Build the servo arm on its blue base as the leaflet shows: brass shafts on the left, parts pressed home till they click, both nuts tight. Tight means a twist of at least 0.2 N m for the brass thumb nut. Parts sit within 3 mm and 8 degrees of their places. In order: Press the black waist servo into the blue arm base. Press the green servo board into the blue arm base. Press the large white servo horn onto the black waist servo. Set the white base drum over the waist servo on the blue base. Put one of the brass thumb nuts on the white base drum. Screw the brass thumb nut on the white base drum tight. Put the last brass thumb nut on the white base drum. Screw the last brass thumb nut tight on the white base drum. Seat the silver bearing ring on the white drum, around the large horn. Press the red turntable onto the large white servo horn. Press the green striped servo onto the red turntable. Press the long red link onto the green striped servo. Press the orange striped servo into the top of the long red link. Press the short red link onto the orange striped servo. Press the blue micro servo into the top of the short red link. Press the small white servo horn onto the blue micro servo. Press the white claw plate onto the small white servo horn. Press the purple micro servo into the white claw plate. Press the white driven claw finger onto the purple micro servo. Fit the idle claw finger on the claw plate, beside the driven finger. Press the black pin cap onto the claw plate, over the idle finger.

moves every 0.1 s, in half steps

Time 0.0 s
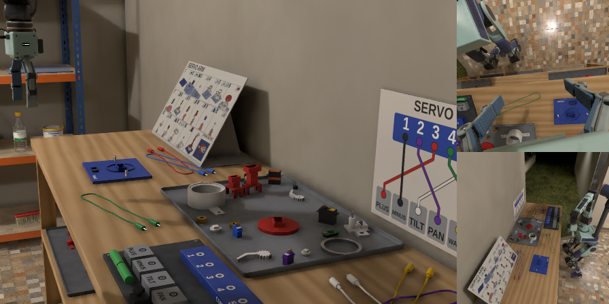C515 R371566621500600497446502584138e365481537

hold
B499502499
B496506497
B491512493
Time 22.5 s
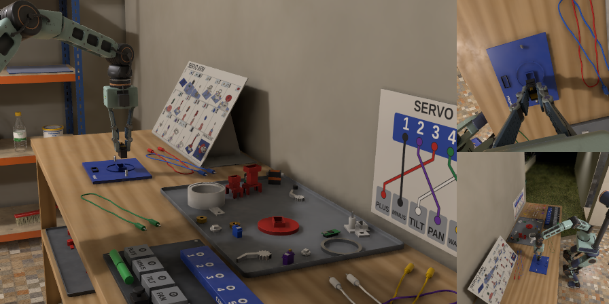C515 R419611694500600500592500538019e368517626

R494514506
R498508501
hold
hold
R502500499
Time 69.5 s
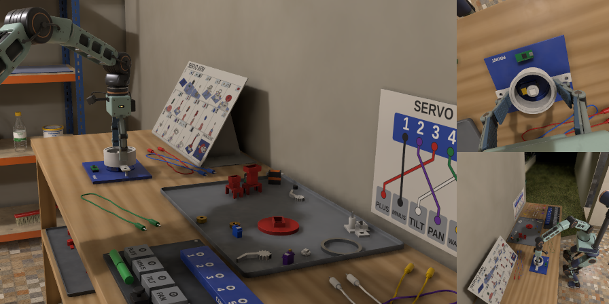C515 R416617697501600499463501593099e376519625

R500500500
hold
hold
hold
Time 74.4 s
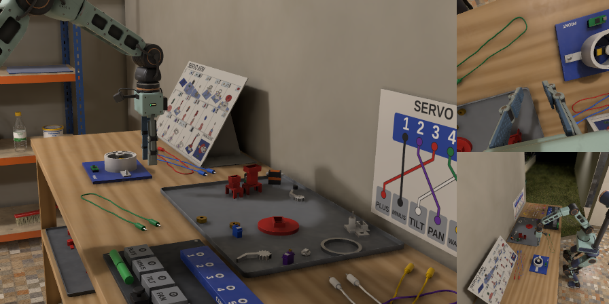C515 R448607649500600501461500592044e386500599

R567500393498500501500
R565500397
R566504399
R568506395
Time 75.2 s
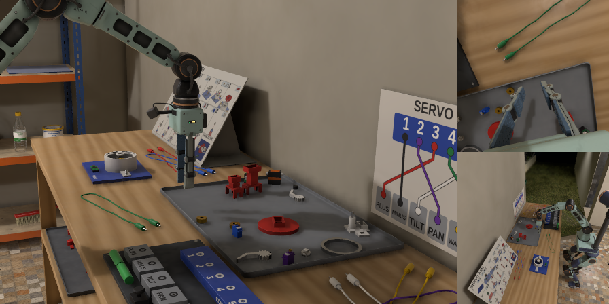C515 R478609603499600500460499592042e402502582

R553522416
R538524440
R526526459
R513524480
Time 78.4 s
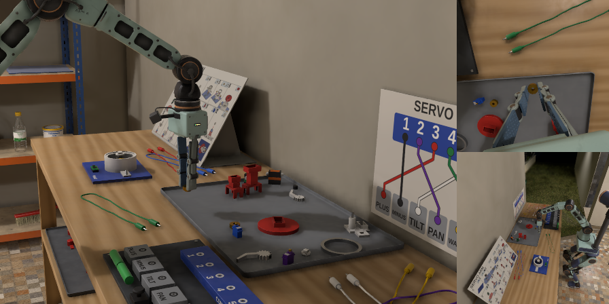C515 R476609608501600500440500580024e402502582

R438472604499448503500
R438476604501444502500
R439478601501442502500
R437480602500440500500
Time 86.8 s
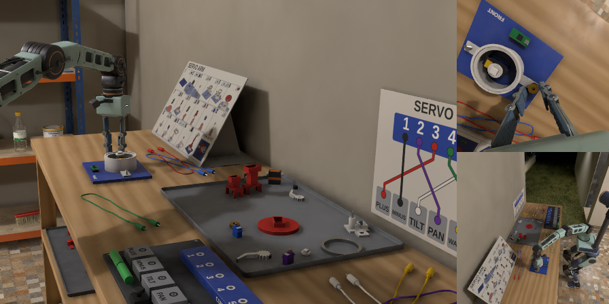C515 R409621718500600500403500524033e380541635

R500500500499386503500
R500500500499388503500
R500500500501388502500
R498500501500388500500
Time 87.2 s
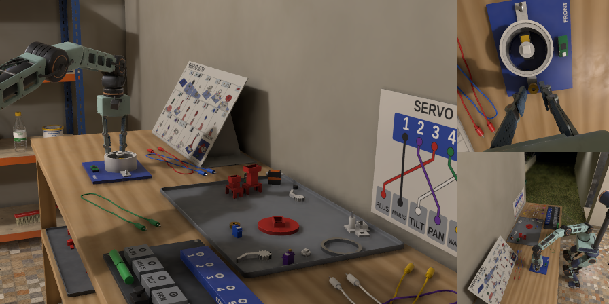C515 R409621718500600500418500443033e382542635

R500500500500388500500
R500500500500386500500
R500500500501386502500
R498500501501388502500
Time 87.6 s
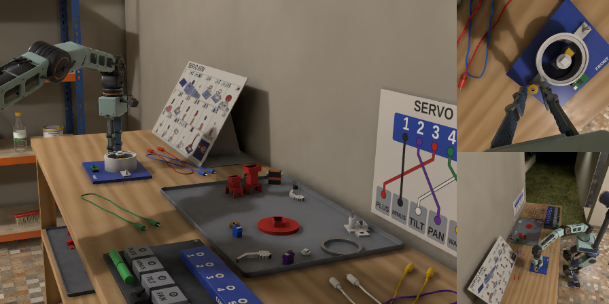C515 R408621718500600500490500401033e384542634

R500500500500390500500
R500500500500386500500
R500500500498394501500
R500502500498434501500
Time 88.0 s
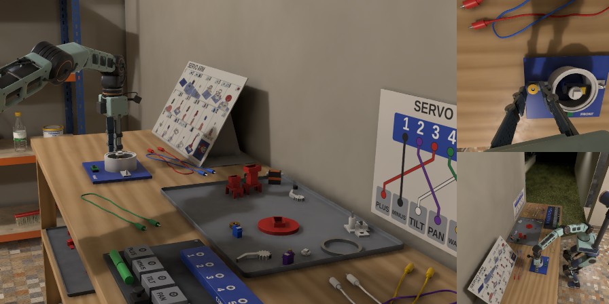C515 R409621718500600500565500424033e386543633

R500500500500476500488
hold
hold
hold
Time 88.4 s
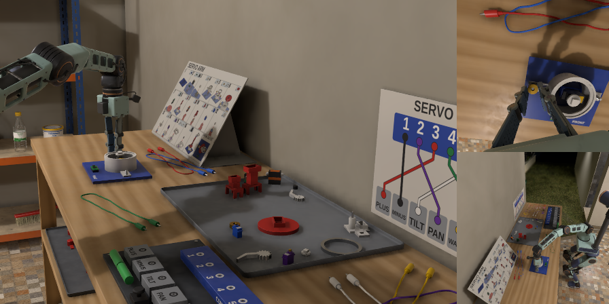C515 R408621718500600500573500432025e386543633

R500500500500508500500
R500500500500548500500
R500500500500590500500
R500500500500608500500
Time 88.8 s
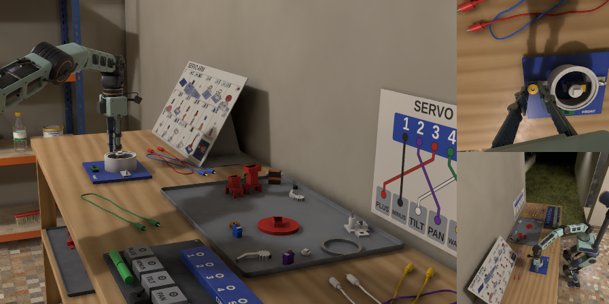C515 R408621718500600500545500411025e385543634

R500500500501612497500
R500500500501614497500
R500500500499612498500
R500500500500614500500
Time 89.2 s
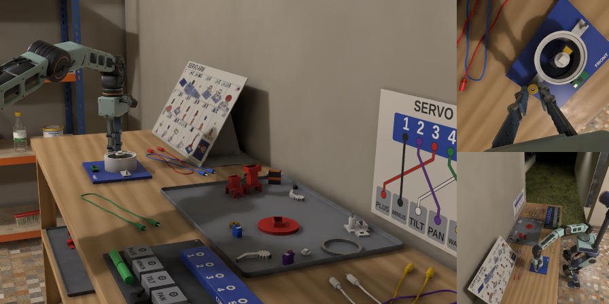C515 R408621718500600500464500407025e383542634

R500500500499614498500
R500500500499612498500
R502500499501612497500
R502500499501612497500
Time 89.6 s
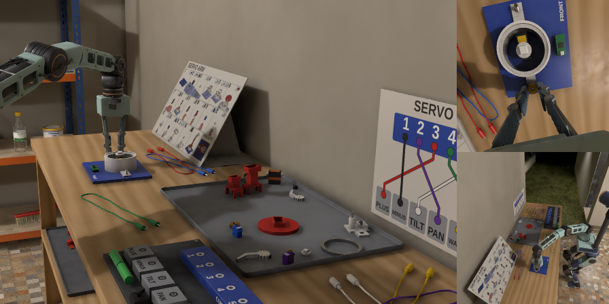C515 R408621718500600500406500465025e381541635

R503500501499614498500
R503500501499614498500
R503500501501612497500
R503500501501612497500
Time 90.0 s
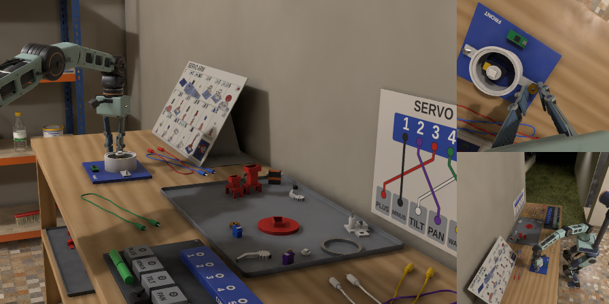C515 R408621718500600500412500547025e379542636

R503500501501612497500
R503500501501612497500
R503500501501614497500
R503500501499614498500
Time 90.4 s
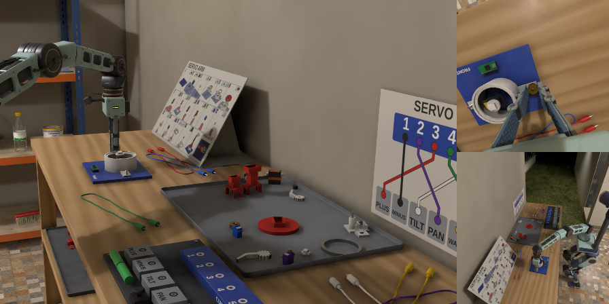C515 R408621718500600500476500597025e377541636

R503500501499614498500
R503500501501614497500
R503500501500612496500
R503500501499612498500
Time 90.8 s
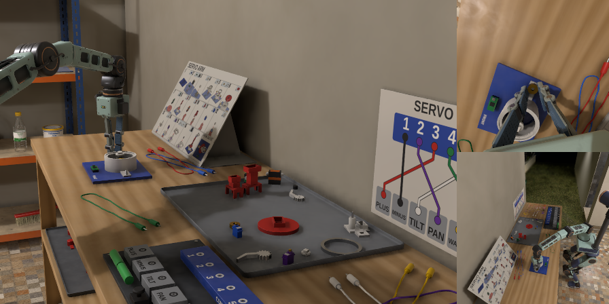C515 R408621718500600500558500582025e375541637

R504500500501612497500
R503500501501612497500
R503500501501606497500
R503500501499566498500
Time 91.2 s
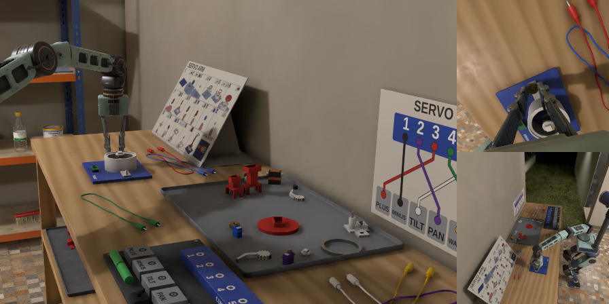C515 R408621718500600500599500513025e373541638

R503500501499522498500
hold
hold
R504500500502500499510
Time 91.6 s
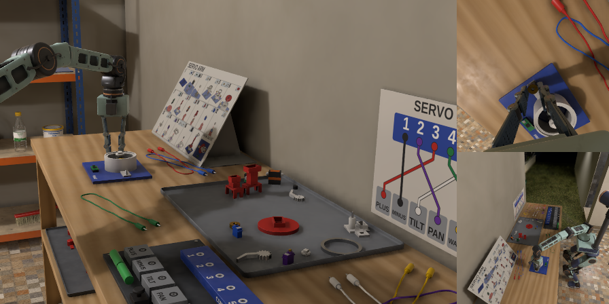C515 R408621718500600500600500503025e373542638

R504500500502500499508
R502500499
hold
R498500501500492500500
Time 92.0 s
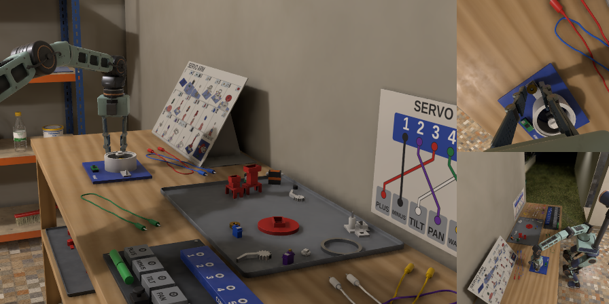C515 R409621718500600500600500503033e373541638

R500500500500452500500
R500500500500410500500
R497500499498390501500
R500500500498388501500
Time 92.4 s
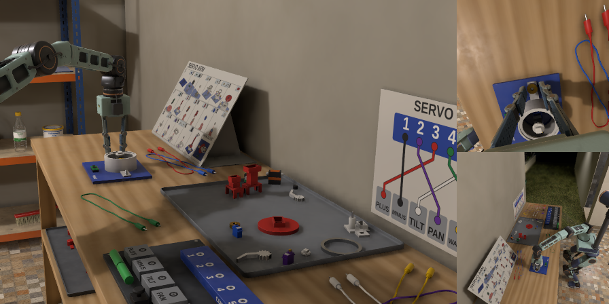C515 R408621718500600500583500555033e374541638

R500500500501388502500
R500500500501388502500
R500500500500388500500
R500502500498388501500
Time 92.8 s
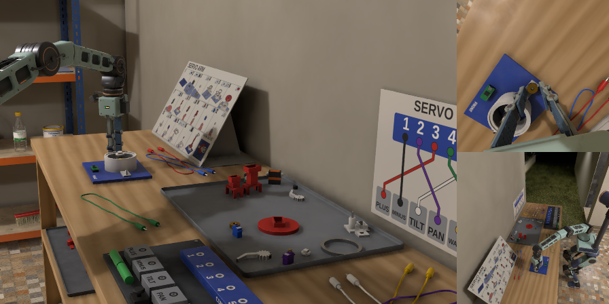C515 R409621718500600500514500599033e376540637

R500500500498388501500
R500500500498386501500
R500500500501386502500
R499500498501388502500
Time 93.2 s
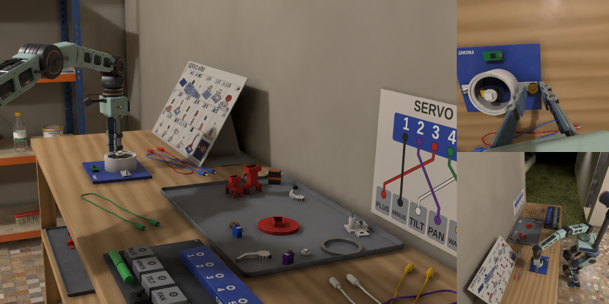C515 R409621718500600500435500576033e378541636

R499500498500388500500
R500500500498388501500
R500502500498388501500
R500502500499386503500
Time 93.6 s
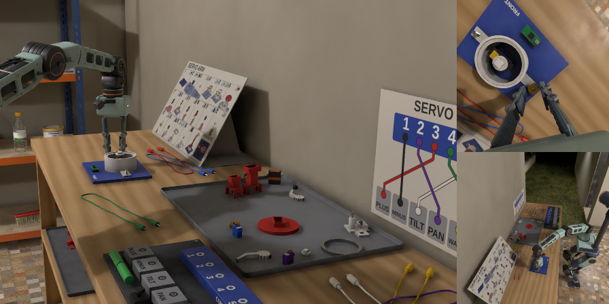C515 R409622718500600500400500502033e381541635

R500498500501386502500
R500500500500388500500
R498500501500388500500
R500500500498386501500
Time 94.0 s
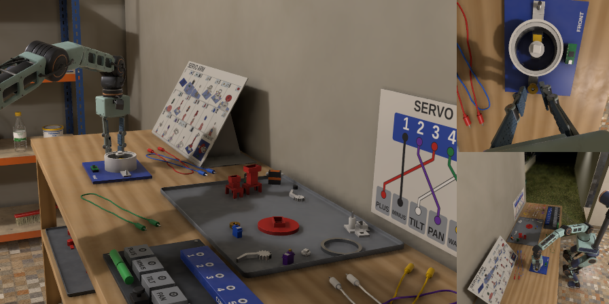C515 R408621718500600500433500426033e383541634

R502500499498390501500
R500500500501388502500
R498500501501388502500
R500500500501388502500
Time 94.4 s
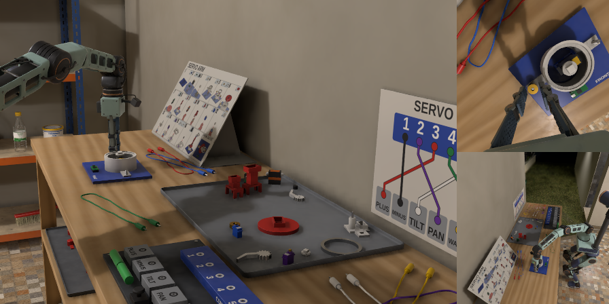C515 R409621718500600500510500400033e385542634

R500502500500386500500
R500500500500396500500
R498500501500434500500
R500500500500478500488
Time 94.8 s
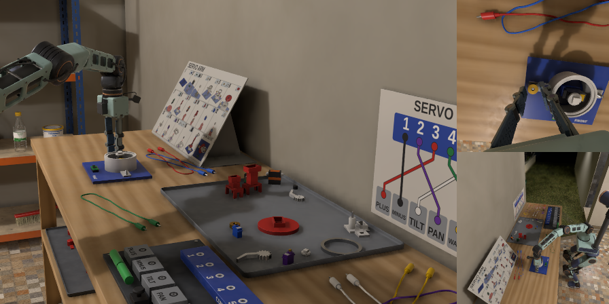C515 R408621718501600500572500431033e386542633

hold
hold
hold
R500500500500508500500
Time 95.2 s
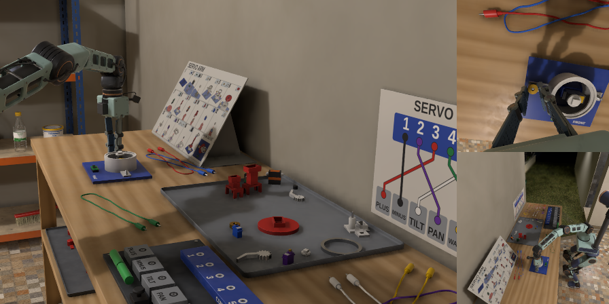C515 R408621718501600500573500431025e386542633

R500500500500546500500
R500500500500588500500
R500500500500608500500
R500500500499614498500
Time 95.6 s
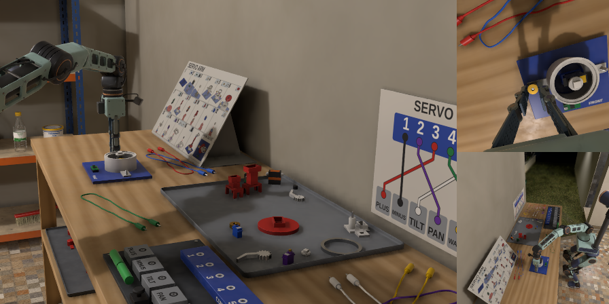C515 R408621718500600500527500404025e385542633

R500500500499614498500
R500500500499614498500
R500500500499612498500
R500500500501614497500
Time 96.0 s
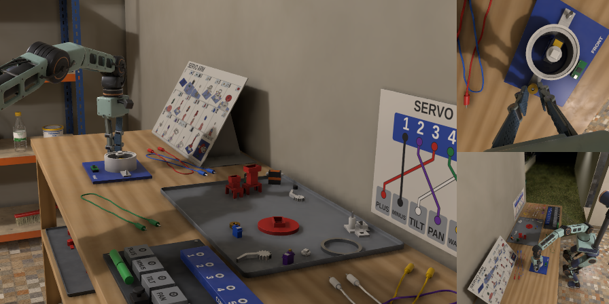C515 R408621718500600500445500416025e383542634

R502500499501612497500
R502500499500612500500
R502500499500612500500
R502500499499614498500
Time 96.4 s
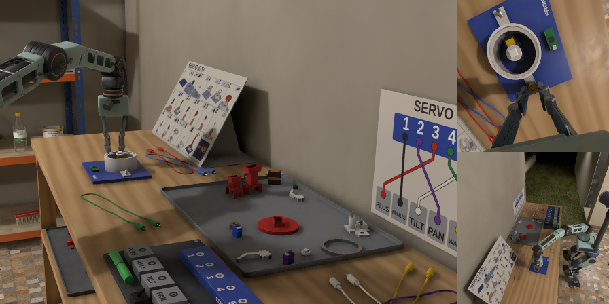C515 R408622718500600500401500485025e381541635

R502500499499614498500
R502500499499612498500
R503500501501614497500
R503500501501614497500
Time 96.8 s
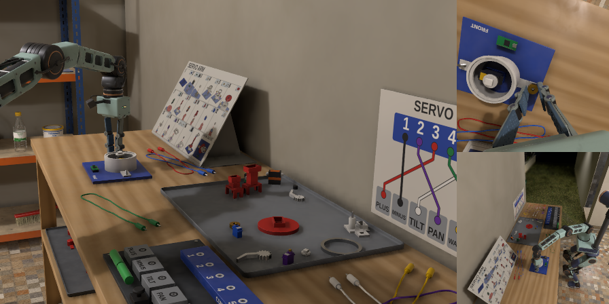C515 R408622718500600500424500564025e379541636

R503500501499614498500
R503500501499614498500
R502500499501612497500
R502500499501614497500
